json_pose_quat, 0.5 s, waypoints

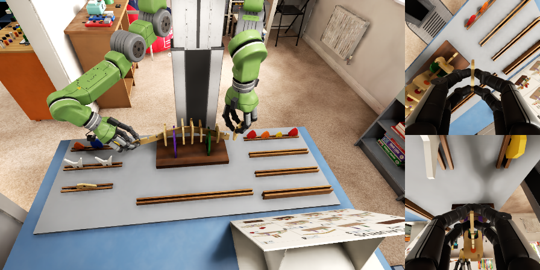R 456 -290 85, 0 65 -76, -100 0 0, 0, tips 18 -5 145, 18 4 145, -18 7 146, -18 -8 146. L 518 73 216, 1 8 -100, 70 71 6, 0, tips 18 8 145, 18 -8 146, -18 -7 146, -18 8 146. Base. Camera 987 -115 698, -67 10 -74, 11 99 4
{"right": {"position": [0.456, -0.290, 0.085], "rotation": [0.244, -0.664, 0.664, 0.243], "gripper": 0.000, "thumb": [0.018, -0.005, 0.145], "index": [0.018, 0.004, 0.145], "middle": [-0.018, 0.007, 0.146], "ring": [-0.018, -0.008, 0.146]}, "left": {"position": [0.518, 0.073, 0.216], "rotation": [0.012, -0.378, -0.925, -0.036], "gripper": 0.000, "thumb": [0.018, 0.008, 0.145], "index": [0.018, -0.008, 0.146], "middle": [-0.018, -0.007, 0.146], "ring": [-0.018, 0.008, 0.146]}, "base": [0.000, 0.000, 0.000]}

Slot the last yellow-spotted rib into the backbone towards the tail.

{"right": {"position": [0.455, -0.291, 0.085], "thumb": [0.018, 0.019, 0.131], "index": [0.018, -0.029, 0.121], "middle": [-0.018, -0.030, 0.120], "ring": [-0.018, 0.026, 0.122]}, "left": {"position": [0.488, -0.108, 0.248], "rotation": [0.006, -0.134, -0.989, -0.054], "thumb": [0.018, -0.016, 0.130], "index": [0.018, 0.027, 0.121], "middle": [-0.018, 0.029, 0.121], "ring": [-0.018, -0.028, 0.121]}}
